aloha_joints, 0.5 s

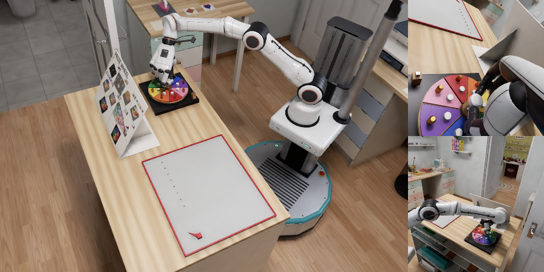R joints 72 52 51 8 101 -135, 407 -600 83, 4 1 -100, 91 42 4, 12, tips 25 42 154, 25 87 156, 9 64 89, -14 61 79, -31 59 72. Torso joints 464. Base. Camera 1360 394 1267, -52 -40 -75, -65 75 5
[1.250, 0.908, 0.882, 0.139, 1.768, -2.352, 0.09, 0.025, 0.042, 0.154, 0.025, 0.087, 0.156, 0.009, 0.064, 0.089, -0.014, 0.061, 0.079, -0.031, 0.059, 0.072, 0.464, 0.000, 0.000, 0.000]

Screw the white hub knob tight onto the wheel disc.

[1.257, 0.940, 0.842, 0.122, 1.784, -2.368, 0.00, 0.025, 0.054, 0.150, 0.027, 0.076, 0.151, 0.009, 0.064, 0.089, -0.015, 0.061, 0.079, -0.030, 0.059, 0.072, 0.464, 0.000, 0.000, 0.000]
